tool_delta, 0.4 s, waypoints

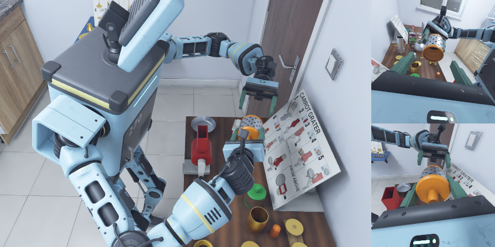R 204 634 599, 34 18 92, 90 -35 -26, 69. L 242 624 704, -32 16 -93, -95 1 32, 92. Base. Camera 1798, 0 70 71, 100 0 0

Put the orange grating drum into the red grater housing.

R501500500500499500490 L500500500500499500500 B493497588
